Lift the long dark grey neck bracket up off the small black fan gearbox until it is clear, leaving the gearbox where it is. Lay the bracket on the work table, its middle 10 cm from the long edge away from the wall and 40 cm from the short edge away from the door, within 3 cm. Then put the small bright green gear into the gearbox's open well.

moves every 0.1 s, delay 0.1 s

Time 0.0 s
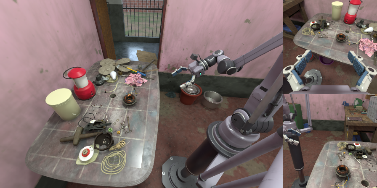C545 R548604377418555485483502598106

hold
R494501498
R486504495500501498494
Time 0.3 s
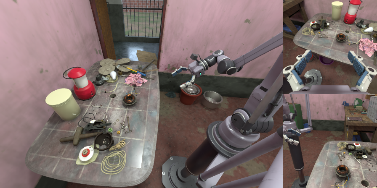C545 R548604377418555485483502599106

R474507490500502497500
R463510487501502496497
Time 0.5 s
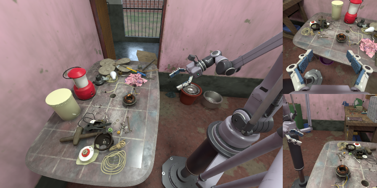C545 R542605375419557486484502599100

R456512484501502495500
R453513483501503494496
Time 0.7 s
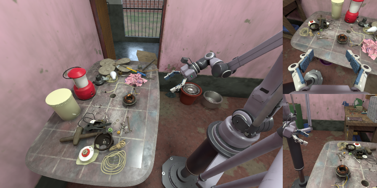C545 R535607372420559487485502599097

R452513482501503494500
R451513482501503495496
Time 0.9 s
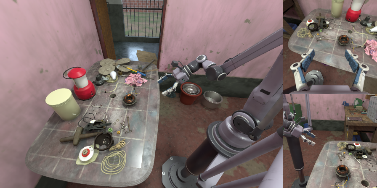C545 R522611368424564489488503599092

R451513483501503495500
R451513483501503494496
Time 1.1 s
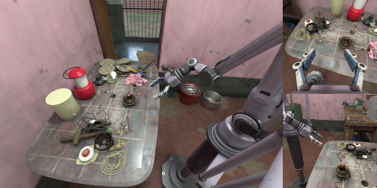C545 R514613365425566490489502599088

R451513482501503494500
R451512482501503495497
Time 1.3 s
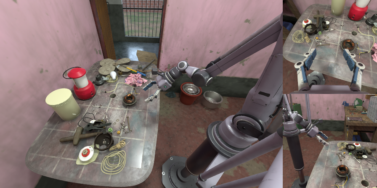C545 R501617360429570493492502600084

R451512483500503495500
R451513483500502495496
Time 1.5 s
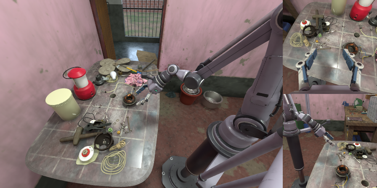C545 R493619357431572494494502600081

R451513482501502495500
R451513482501503495496
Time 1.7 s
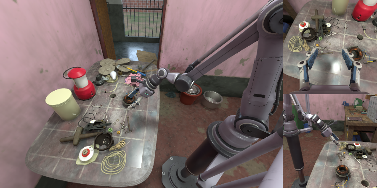C545 R480622353435576496496502600076

R451513482500503494500
R451513483500503494496
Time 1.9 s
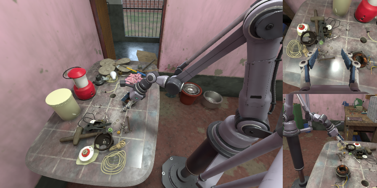C545 R472625350437578497498502600072

R452513483501503495500
R452513482501502495494
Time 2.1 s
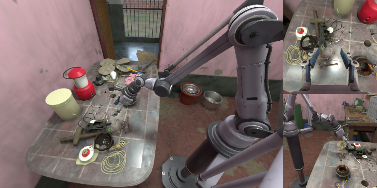C545 R459628345442581499501501600068

R452514482501502495500
R452515483501503495500
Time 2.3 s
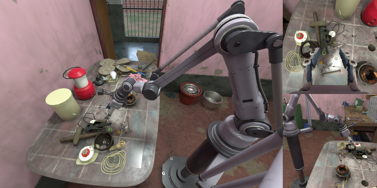C545 R451630342444583500502501600062

R455517485500503495500
R460520488500502495500
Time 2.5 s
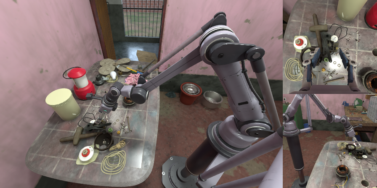C545 R440634339448585502504500600062

R471518492500501497500
R482515496500501499500
